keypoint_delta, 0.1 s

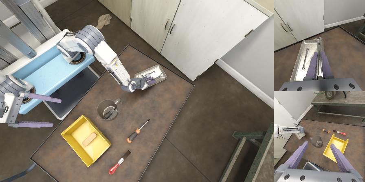R -273 511 78, 68 73 0, -30 28 -91, 80. L 158 846 357, 66 63 41, 53 0 -85, 12. Camera 1539, 6 95 31, 100 -6 0

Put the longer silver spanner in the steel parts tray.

L489512541499500498515500479
